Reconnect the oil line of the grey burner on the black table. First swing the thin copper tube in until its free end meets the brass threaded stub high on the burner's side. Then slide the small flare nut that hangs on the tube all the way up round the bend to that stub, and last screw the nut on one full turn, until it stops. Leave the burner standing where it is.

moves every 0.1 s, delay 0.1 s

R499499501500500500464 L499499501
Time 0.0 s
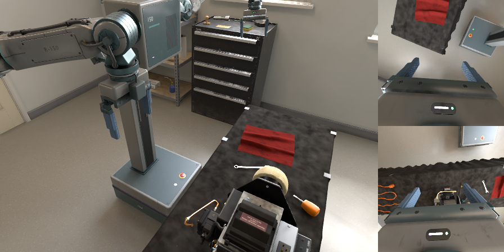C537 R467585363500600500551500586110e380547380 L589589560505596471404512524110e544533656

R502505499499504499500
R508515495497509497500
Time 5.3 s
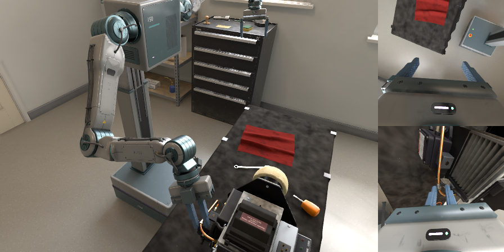C537 R511648330528581448592462489020e422633399 L589589560505596471404512524110e544533656

R495497502
hold
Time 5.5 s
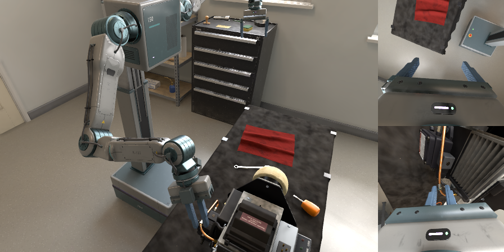C537 R511648330528581448592462489020e420633399 L590589560505596471404512524110e544533656

hold
hold
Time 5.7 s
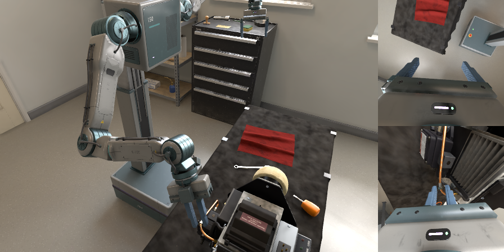C537 R510647330528581448592462489020e420632399 L589589560505596471404512524110e544533656

R499499501
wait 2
R499499501
R498500501499500500480
hold
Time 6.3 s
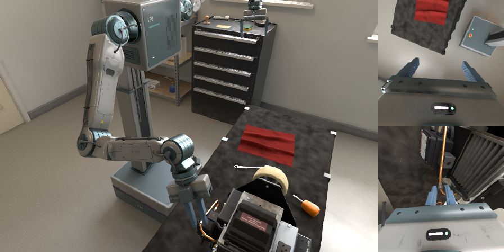C537 R510647330528581448592462489020e419632399 L589589560505596471404512524110e544533656

hold
R499498501
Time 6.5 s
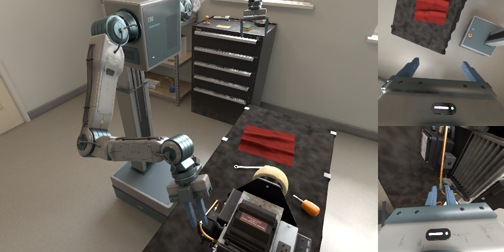C537 R510648331528581448592462489020e419632399 L589589560505596471404512524110e544533656

hold
hold
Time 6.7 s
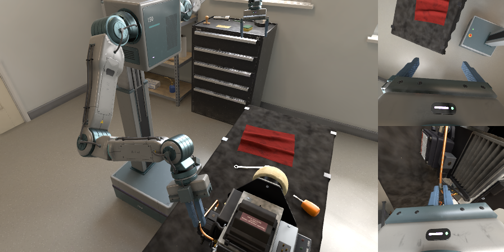C537 R510648331528580448592462490010e419632399 L589589560505596471404512524110e544533656

hold
R499498499499498501500
R499497498497495503500
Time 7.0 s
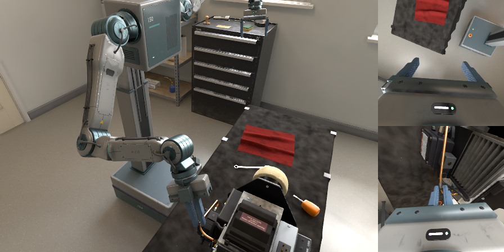C537 R510648331528580447592462490010e419633400 L589589560505596471404512524110e544533656

R499497496495492504500
R499496495493491505500
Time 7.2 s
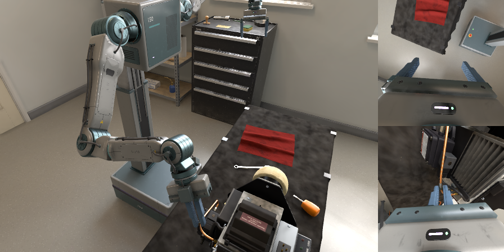C537 R510648330528580447592462492010e419632399 L589589560505596471404512524110e544533656

R499496494492489505500
R500496493490487505500
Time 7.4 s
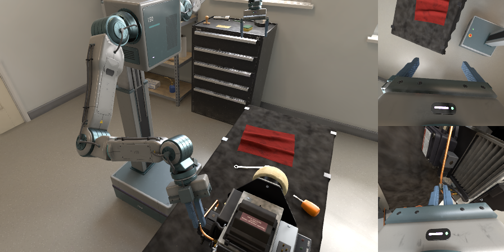C537 R510647330529579446594465499010e418632399 L589589560505596471404512524110e544533656

R500495492488484505500
R501495491487482505500
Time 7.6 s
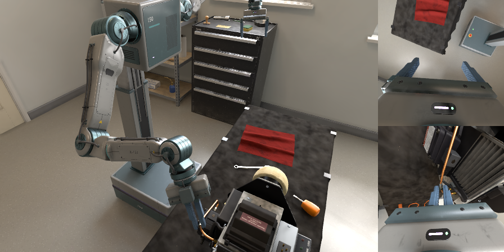C537 R510647328530577444595468507010e417632399 L589589560505596471404512524110e544533656

R502495490485479504500
R503495489484477503500
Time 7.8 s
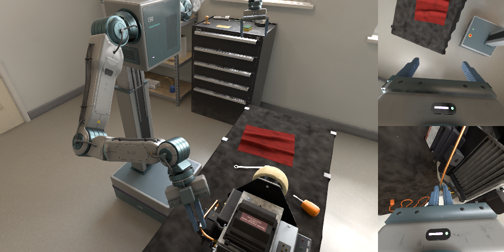C537 R510646327534574442594472519010e415631399 L589589560505596471404512524110e544533656

R504495490484475502500
R505495490485474500500
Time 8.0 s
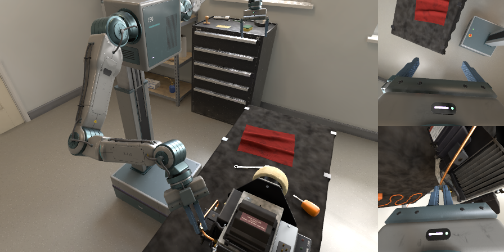C537 R511646325540570441591477534010e411630399 L589589560505596471404512524110e544533656

R507496490486473498500
R508496491487473496500
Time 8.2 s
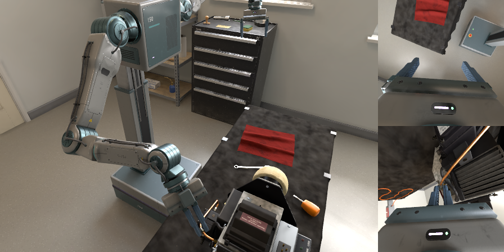C537 R512645323549565442584481550010e407628397 L589589560505596471404512524110e544533656

R508497492489474495500
R508497494491475495500
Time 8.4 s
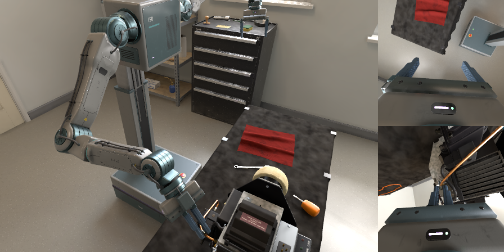C537 R513645322560559446574484565010e403625396 L589589560505596471404512524110e544533656

R508498495493478494500
R508498496494480494500
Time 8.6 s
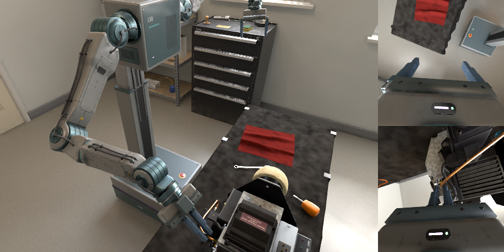C537 R515644320570554453563486577010e401623395 L589589560505596471404512524110e544533656

R507498497496484495500
R506499497497486495500
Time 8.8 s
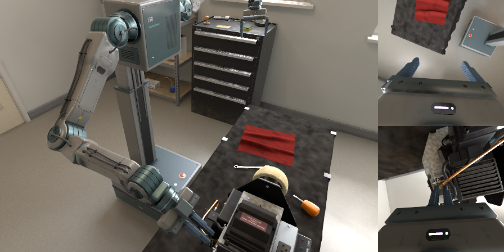C537 R516644320577550461552486584010e401621394 L589589560505596471404512524110e544533656

R505499498498488496500
R504499499498490496500
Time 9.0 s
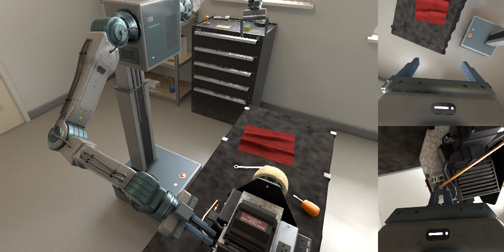C537 R518644319582548467544487589010e402621393 L589589560505596471404512524110e544533656

R502498499499494498500
R501498500
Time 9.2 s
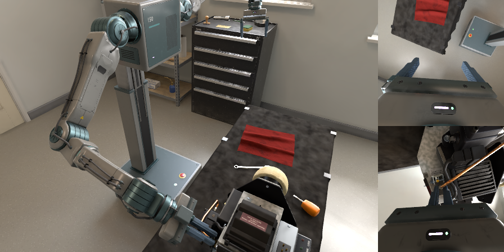C537 R518644319585545473537486592010e403621393 L589589560505596471404512524110e544533656

hold
hold
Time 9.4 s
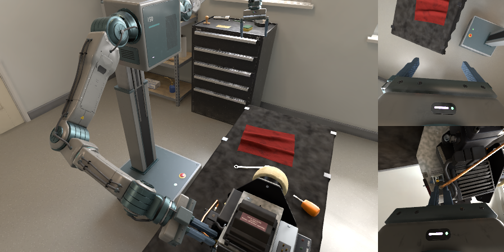C537 R518644319586545474535486593010e403621393 L589589560505596471404512524110e544533656

R501499499512502489500
R501499497525505478500
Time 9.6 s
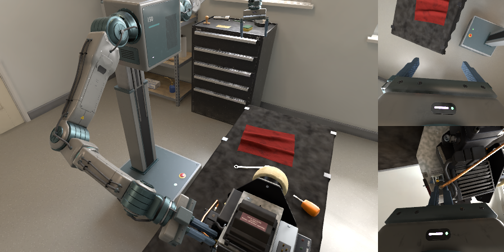C537 R518644319586545474535486593010e403621393 L589589560505596471404512524110e544533656

R501499497537510469500
R500499496543514468500
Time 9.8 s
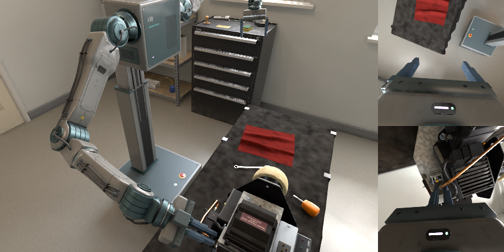C537 R518644319590538478534472590010e403622393 L589589560505596471404512524110e544533656

R499500497547517468500
R498500497549519469500
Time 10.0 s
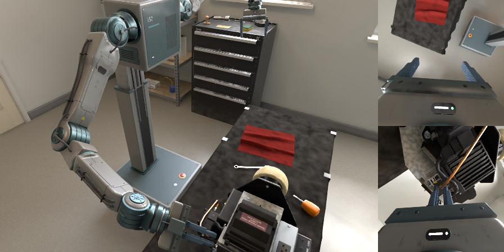C537 R518644318594526479532445577010e403623394 L589589560505596471404512524110e544533656

R497500498550519472500
R497500499551516476500
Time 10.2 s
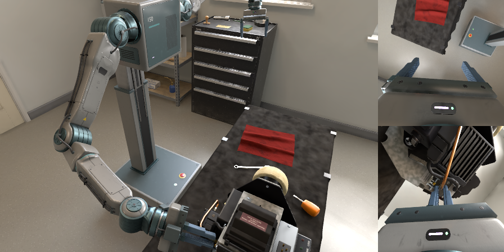C537 R518645318596514474526421555010e403626397 L589589560505596471404512524110e544533656

R498500500549512480500
R498500500544508482500
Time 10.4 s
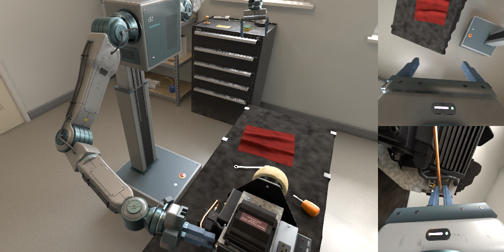C537 R518645318594508468517405527010e403628399 L590589560505596471404512524110e544533656

R498499500530505488500
hold
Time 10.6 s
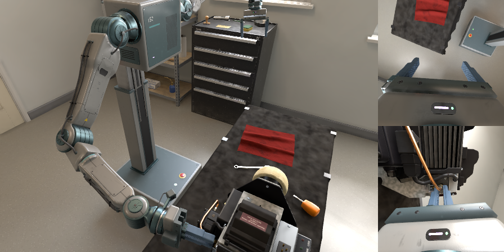C537 R518645318593507465507400499010e402628400 L590589560505596471404512524110e544532656

hold
hold
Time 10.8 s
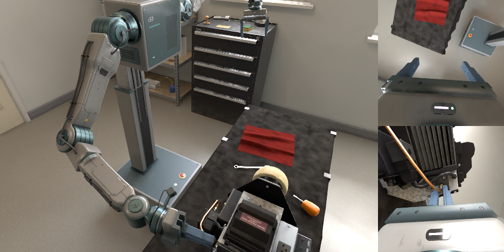C537 R518646318593507464502401486010e402629400 L590589560505596471404512524110e544533656

hold
R498498500500501500510
R498498500500501500507
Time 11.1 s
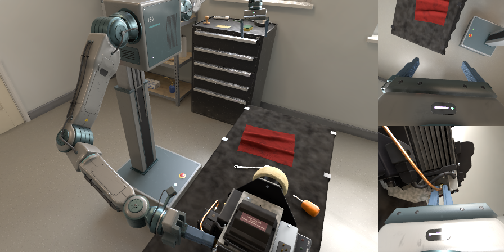C537 R518646318593507464501401485010e402629400 L590589560505596471404512524110e544533656

hold
hold
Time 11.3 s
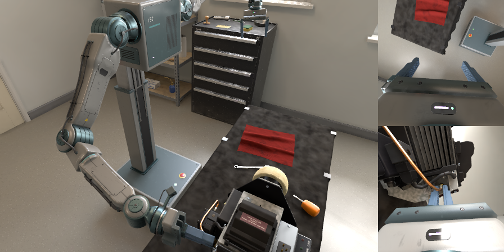C537 R518646318593507464501401485010e402629400 L590589560505596471404512524110e544533656

hold
hold
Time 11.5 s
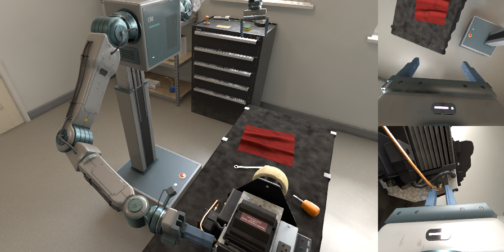C537 R517645317593507463501401485017e402629400 L589589560505596471404512524110e544533656

R501498501491498503500
R502498502476496509500
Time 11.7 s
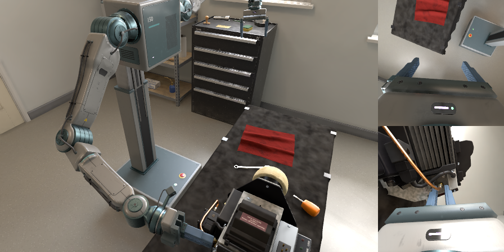C537 R517645317593507463501401485017e402629400 L589589560505596471404512524110e544533656

R502497503461493515500
R501497503452490519500
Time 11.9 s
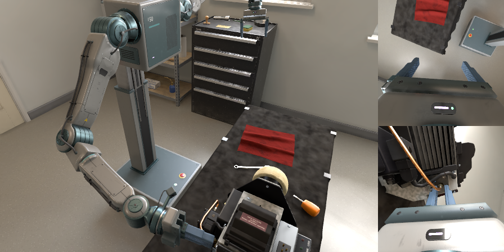C537 R518645317593507464505400494017e402629400 L589589560505596471404512524110e544533656

R500496502447487523500
R500497501445485527500
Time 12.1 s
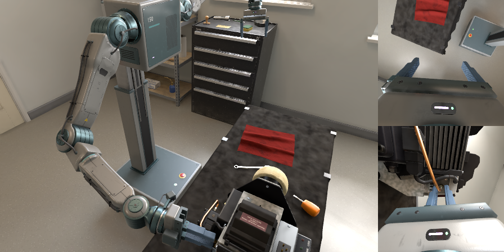C537 R518645318594508467516404522017e403628399 L589589560505596471404512524110e544533656

R501497502445483533500
R501498503447483538500
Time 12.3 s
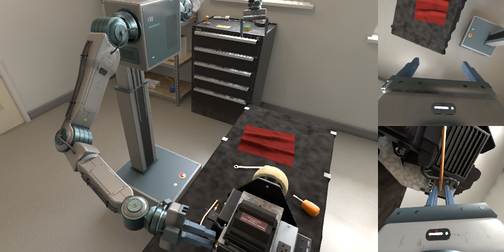C537 R518645318595513472526419553017e403626398 L589589560505596471404512524110e544533656

R501498502450485540500
R500499502453490540500
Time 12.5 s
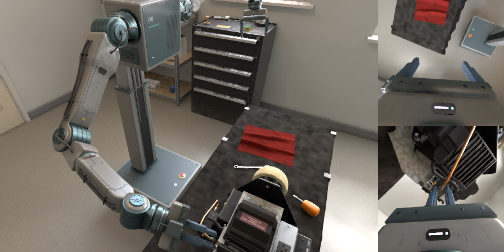C537 R519644319594525476534447578017e403624395 L589589560505596471404512524110e544533656

R500499501454494537500
R499499501455497535500
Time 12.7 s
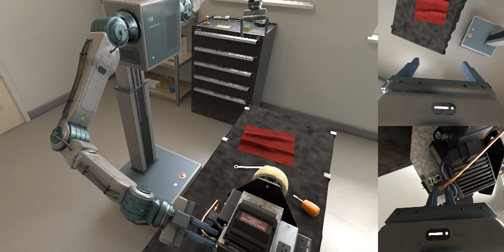C537 R519645319588540474536480591017e403622394 L589589560505596471404512524110e544533656

R499499500461499528483
R499498499475500518500
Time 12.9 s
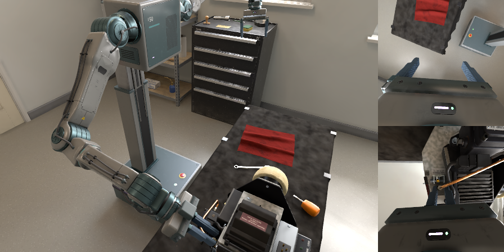C537 R519645319579549464535513593017e404623394 L589589560505596471404512524110e544533656

R499498499488501508500
hold
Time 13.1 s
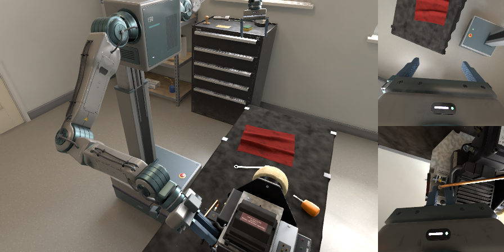C537 R519644319572552454531535588017e405625396 L589589560505596471404512524110e544533656

hold
hold
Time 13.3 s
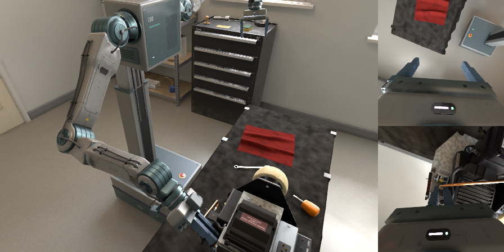C537 R519644319571552452531538587011e406626396 L590589560505596471404512524110e544533656

R499500501505500497500
R499500501516499489500
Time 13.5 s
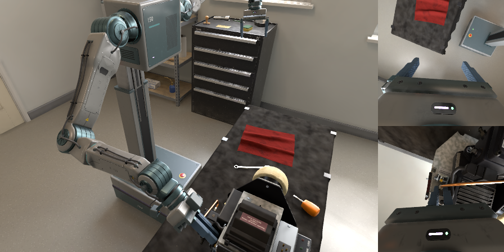C537 R519644319571552452531538587010e406626396 L589589560505596471404512524110e544533656

R499500500528500480500
R498500500536501474500
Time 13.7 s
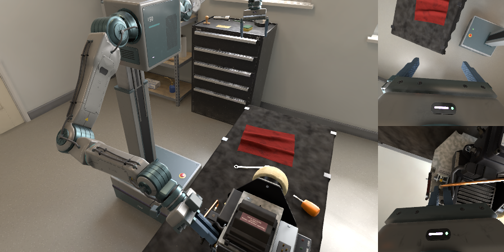C537 R519644319573551455533532589010e405625395 L589589560505596471404512524110e544533656

R498500500540503471500
R498500500542506467500
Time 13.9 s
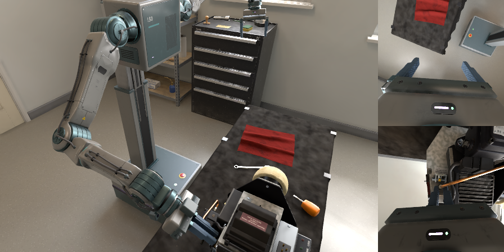C537 R519644319581547465535509593010e404623394 L589589560505596471404512524110e544533656

R498501500544509465500
R498501500546512465500
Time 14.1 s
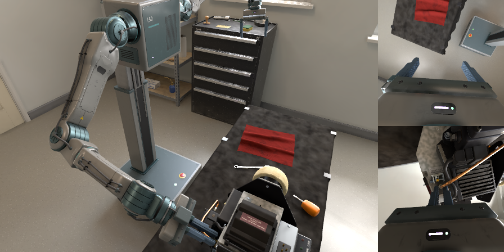C537 R519644319588539473537480591010e403622393 L589589560505596471404512524110e544533656

R499501500547514467500
R499501500548516470500
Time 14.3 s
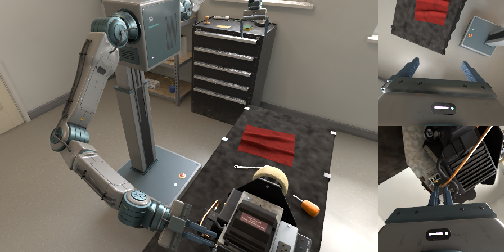C537 R518644318594525476534449579010e402623395 L589589560505596471404512524110e544533656

R500502501548515473500
R500502501548512477500
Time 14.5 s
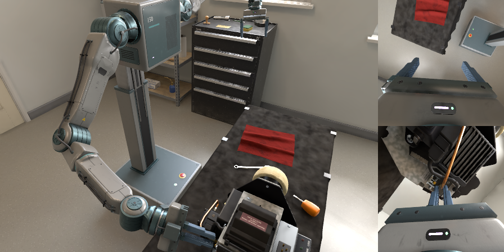C537 R518644318595514472528424558010e402626397 L589589560505596471404512524110e544533656

R500501502546509480500
R501501502544507483500
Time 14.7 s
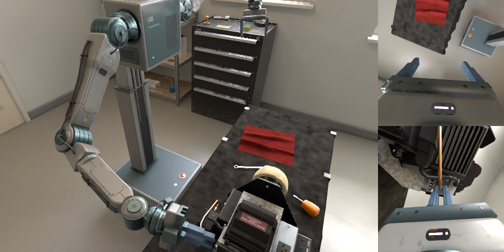C537 R518645318594508467519407533010e402628399 L589589560505596471404512524110e544533656

R501501502537505486510
R501500502524503491507
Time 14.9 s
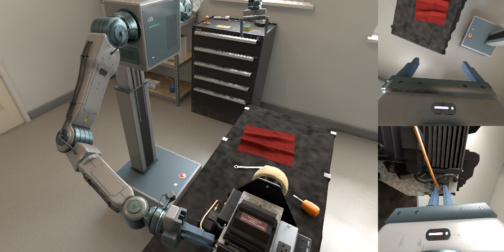C537 R518645317593507465510401506010e402629400 L589589560505596471404512524110e544533656

hold
hold
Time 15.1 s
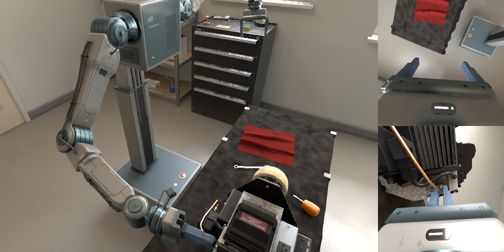C537 R517646318593507464502401488010e402629400 L589589560505596471404512524110e544533656

R500498501495499502500
R499497501480497507500
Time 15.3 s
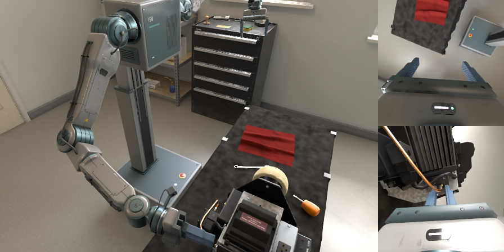C537 R518646318593507464501401486019e403629400 L589589560505596471404512524110e544533656

R499497501464494513500
R499497501453491518500
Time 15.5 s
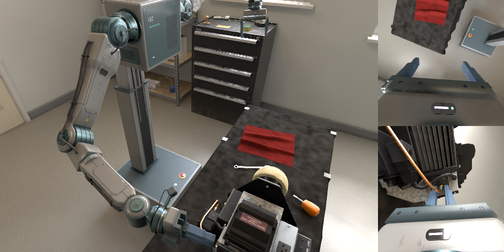C537 R518645318593507464504400492017e403629400 L590589560505596471404512524110e544533656

R499497500448489523500
R500496501445486527500
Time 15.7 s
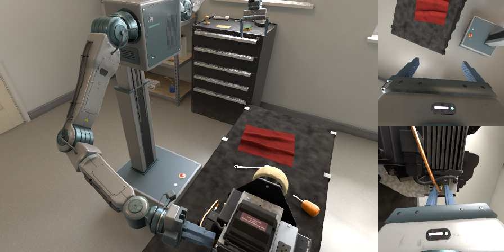C537 R518645318594507467514403519017e403628400 L589589560505596471404512524110e544532656

R501497502445484532500
R502497503447483537500
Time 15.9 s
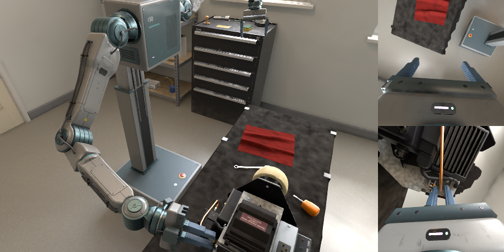C537 R518645318595512471526417549017e403627398 L589589560505596471404512524110e544532656

R501498502450484540500
R500499501452488540500
